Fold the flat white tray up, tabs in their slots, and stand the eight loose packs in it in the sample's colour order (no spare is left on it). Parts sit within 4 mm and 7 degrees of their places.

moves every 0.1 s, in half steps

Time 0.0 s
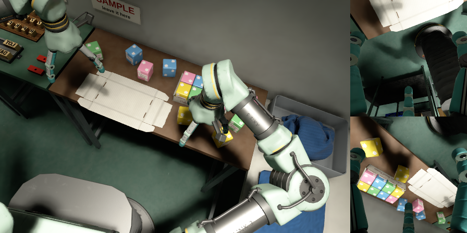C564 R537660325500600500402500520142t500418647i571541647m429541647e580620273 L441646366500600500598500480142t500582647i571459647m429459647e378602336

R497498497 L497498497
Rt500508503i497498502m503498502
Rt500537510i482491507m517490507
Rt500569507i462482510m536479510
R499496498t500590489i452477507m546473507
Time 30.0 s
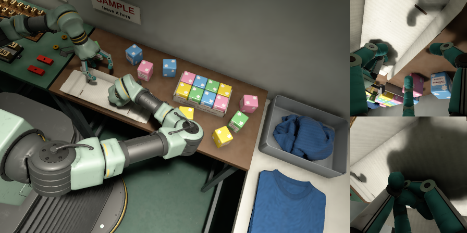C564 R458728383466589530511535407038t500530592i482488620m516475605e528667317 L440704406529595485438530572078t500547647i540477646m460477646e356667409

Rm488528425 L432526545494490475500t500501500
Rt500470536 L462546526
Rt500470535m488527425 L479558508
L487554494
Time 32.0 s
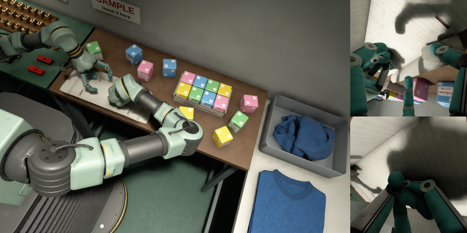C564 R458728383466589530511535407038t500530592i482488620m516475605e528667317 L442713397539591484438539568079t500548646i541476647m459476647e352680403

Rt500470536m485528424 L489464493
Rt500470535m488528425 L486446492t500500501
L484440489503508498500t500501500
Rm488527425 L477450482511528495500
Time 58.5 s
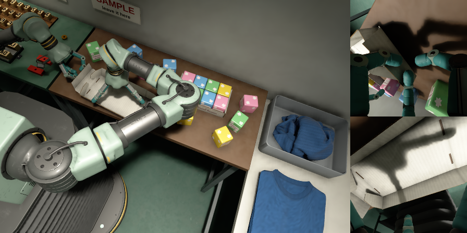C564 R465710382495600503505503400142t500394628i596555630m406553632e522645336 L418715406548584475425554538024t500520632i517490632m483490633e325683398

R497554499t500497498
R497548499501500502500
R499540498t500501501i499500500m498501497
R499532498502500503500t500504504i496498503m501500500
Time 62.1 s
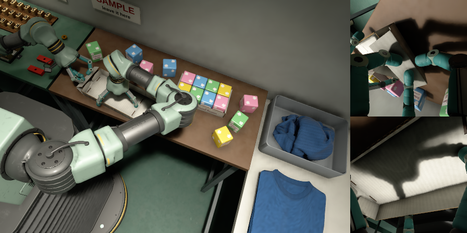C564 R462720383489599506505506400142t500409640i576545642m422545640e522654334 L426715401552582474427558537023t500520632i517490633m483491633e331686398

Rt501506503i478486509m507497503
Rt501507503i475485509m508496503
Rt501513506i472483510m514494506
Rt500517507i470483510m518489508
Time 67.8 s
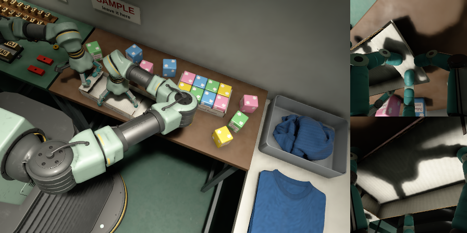C564 R463720383489599506505507400142t500415645i575545643m426544644e522654334 L432714399510599495411511545023t500518633i518491633m482491633e356663410

Rt500502501i489492505m501498501 L494532501m503500499
Rt500503501i487492506m502498502 L499536498
Rt500505502i485491507m505497503 L499534498t500502501i499500499
Ri485491506 L501532497t500500501i497502499m503501499
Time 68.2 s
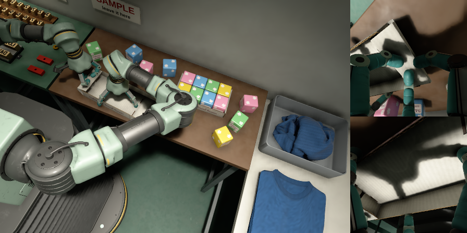C564 R463720383489599506505507400142t500415645i575544643m426543644e522654334 L431715400513599494412514545017t500517629i515492630m485492631e354665409

Rt500504502i486492506m504497502 Lt500497501i494503498m506503498
Rt500502501i488493505m501498501 Lt500494500i491505496m509505496
Rt500501501i489494505m500499500 Lt500493499i490506495m509505495
Ri490494505m499500500 Lt500496501i495504498m505503498
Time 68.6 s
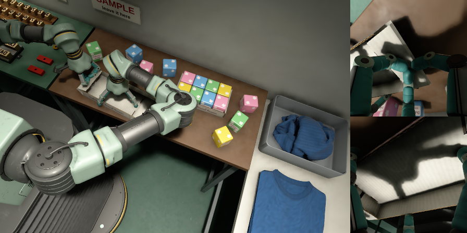C564 R463720383489599506505506400142t500415645i576544643m426544644e522654334 L430717400512599494412514545005t500514627i508495627m492495626e354666409

Rt500501501i491494505 Li499501501m501500501
Rt500501500i491494504m499500500 Lt500502504i501498503m499497503
Ri492494504 Lt500503505i503497504m497496504
Rt500501500i492495504 Lt500504505i504497505m496496505
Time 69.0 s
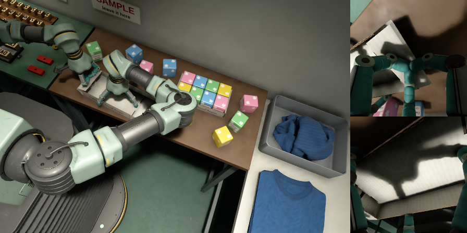C564 R462720383489599506505507400142t500414644i576544643m424545643e522654334 L430717400513599494412514545002t500511626i508496626m492497626e354666409

Rm501499500 L504520495t500505506i506496506m495495506
Rt500502501i489493505m503497501 L504524495m494495506
Rt500504502i487492506m504497502 L504528495t500506506
Rt500506503i484491507m505496503 L504532495i506495506
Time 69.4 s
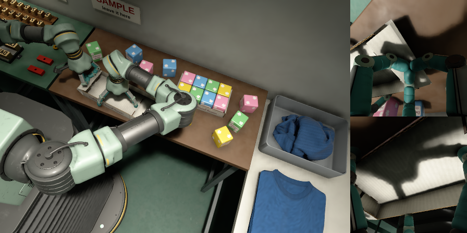C564 R462720383489599506505507400142t500414644i576544643m426543644e522654334 L430717400513599494412514545003t500511626i508496626m492497626e354666409

Rm504497502 L504534495m494495506
L504534495499500503500i507495506
hold
L504534495i507495507m493494507
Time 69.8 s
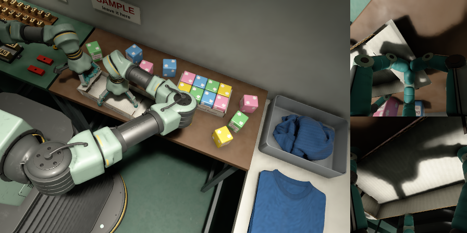C564 R462720383489599506505507400142t500414645i576545643m427543644e522654334 L430717400513599494412515545003t500512626i508496625m492497625e354666409

Rt500504502i486492506m501499501 Lt500506506
Rt500503501i488492505m499500500
Rt500503501i489493505m499501500
Rt500502501i490493505m499501500 L502526496
L502512499t500507506i508494507m492494507
Rt500501501i491494505 L500498500497500499500t500508506i509494507m491493507
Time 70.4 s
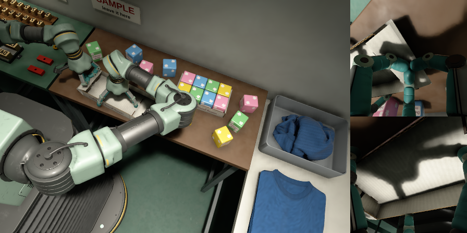C564 R462720383489599506505507400142t500413644i576545643m424545643e522654334 L430717400513599494412515545005t500513627i509496626m491496626e354666409

Rt500501500i491494504 L496484500494500490500t500508506
Rm500499500 L491476501490500480500t500508506i509494507m491494507
Ri492494504 L480476503484500470500t500507505i508495506m492495506
Rt500502501i491493505m502498501 L474478507481500462500t500505503i504497503
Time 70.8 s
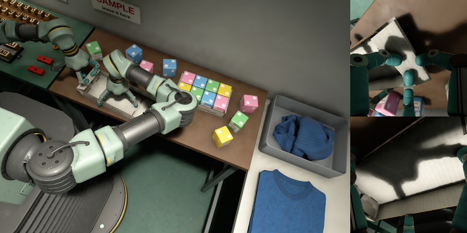C564 R463720383489599506505506400142t500414644i575545643m423545643e522654335 L429714401522597488414525544026t500521633i519489633m482489633e349668409

Rt500505502i486491506m506495503 L467486511479500459500t500500501i500499500m499500500
Rt500506502i485490506m507495503 L466496514479500459500t500498499i498501499m502501499
L472506513480500461500
Rt500504502m504498502 L479510511483500466500
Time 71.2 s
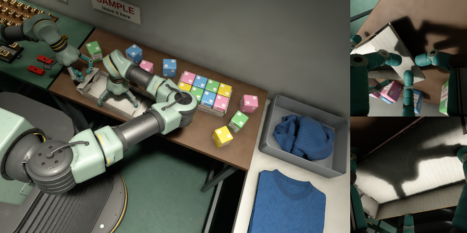C564 R463720383489599506505506400142t500416645i575544643m426543644e522654334 L425713402542588478421547540025t500520633i518490633m482490633e335675405

hold
hold
hold
Ri485490507
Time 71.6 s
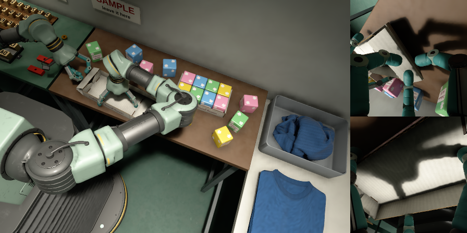C564 R463720383489599506505506400142t500415645i575545643m426544644e522654334 L424714403548584475425554538024t500520633i517490633m483490633e329680401

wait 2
Rt501504502m503498502
Rt501503501i487491506m502499501
Rt501502501i488491506m500499501
Rt501501501i489492505m499500500 L502498496
Ri490493505
Rt500501500
Ri491493504m499500499
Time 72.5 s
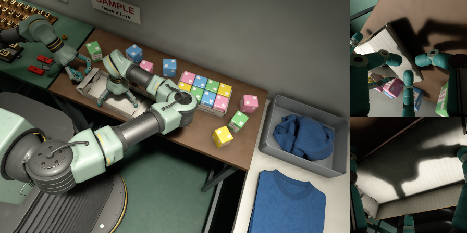C564 R463720383489599506505506400142t500414644i575545643m424545643e522654334 L424714403548584475425554538024t500520633i517490633m483490633e329680401

Rt500501500i492494504
Rt500501501i491493505m501499501
Rt500504502i487491506m505496503
Rt500506503i485490507m507495504
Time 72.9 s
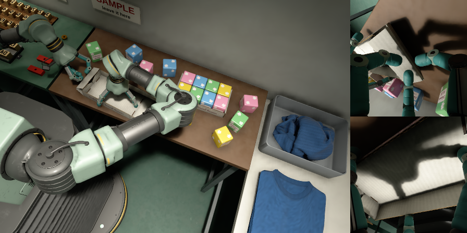C564 R463720383489599506505506400142t500414645i576545643m425544643e522654334 L424714403548584475425554538024t500520633i517490633m483490633e329680401

Rt500506502 L503502498498500497500
L507504496497498492500
L517506489
Ri486491506m504497502 L528504485
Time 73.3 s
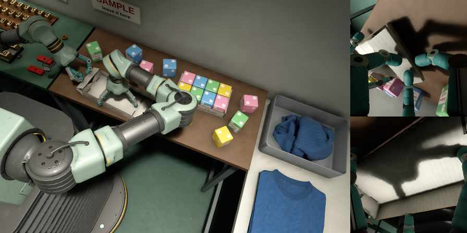C564 R463720383489599506505506400142t500416645i576545643m426544644e522654334 L425715402551582475426557537024t500520633i517490633m483490633e329681401

Rt500502501i487492505m503498501 L535500480502500503500
Rt500501501i489493505m501498501 L537500479506502513500
Ri490493504m500499500 L533498482510502524500
Rt500501500 L532500483515500531500
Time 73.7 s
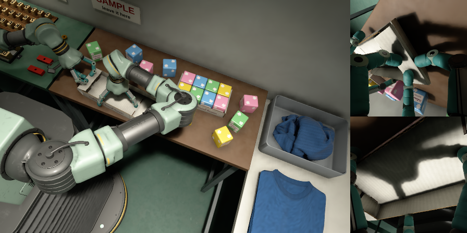C564 R463720383489599506505506400142t500414644i576545643m425544643e522654334 L430715400545586477423551539023t500519631i517490633m483490633e335681402

Ri491494504m500499500 L530504484519500538500
Rt500503501i490493505m501498501 L528508485521500541500t500504503i502499500m498499500
Rt500506503i485490507m506496503 L525516487523500545500
L519522488523500545500t500509505i503498500m497499500
